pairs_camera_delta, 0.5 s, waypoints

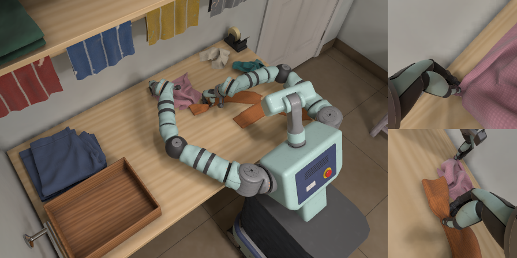R 68 -122 1580, -2 56 83, -84 -46 29, 12, tips 12 26 105, 18 52 106, 4 49 105. L -194 -179 1606, -12 43 89, 59 76 -29, 0, tips 12 -32 105, 19 -41 105, 4 -39 105. Base. Camera 2052, 2 -56 -83

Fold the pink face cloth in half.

R: position x=+0 y=+2 z=+3 rotation rx=-0.1 ry=+0.0 rz=-0.1 grip=-12 thumb thumb_x=+1 thumb_y=+9 thumb_z=-1 index index_x=+0 index_y=-12 index_z=-1 middle middle_x=+0 middle_y=-10 middle_z=+0 | L: position x=+0 y=+0 z=+0 thumb thumb_x=+5 thumb_y=-35 thumb_z=-20 index index_x=-5 index_y=+24 index_z=-15 middle middle_x=+0 middle_y=+10 middle_z=-6 | base forward=+0 left=-1 turn_left=+0.0
